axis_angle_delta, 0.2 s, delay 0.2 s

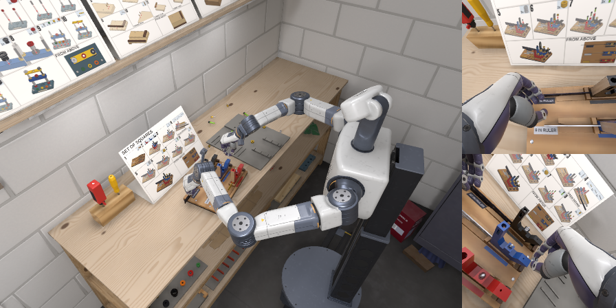R 618 -113 117, 0 0 -100, 100 10 0, 1, tips 15 34 125, 16 55 126, 7 45 65, -10 42 57, -22 41 52. L 681 113 91, -13 -40 -91, -94 -25 24, 18, tips 15 -31 124, 21 -64 125, 4 -63 125, -12 -64 122, -27 -66 110. Base. Camera 172 970 1253, 26 -67 -70, -93 -36 -1

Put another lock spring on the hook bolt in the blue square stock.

right position: 0.6 5.9 -0.5; rotation: 0.03 -0.03 -1.00 10.8; gripper: 0.0; thumb: 0.1 0.8 -0.2; index: 0.1 -0.8 -0.3; middle: 0.0 0.0 0.0; ring: 0.0 -0.1 0.0; little: 0.1 -0.1 0.1
left position: 0.0 0.0 0.0; rotation: -0.78 -0.62 0.02 0.1; gripper: 1.8; thumb: 0.0 0.0 0.0; index: 0.0 -0.1 0.0; little: 0.0 0.0 0.0
base: 0.0 0.0 0.0
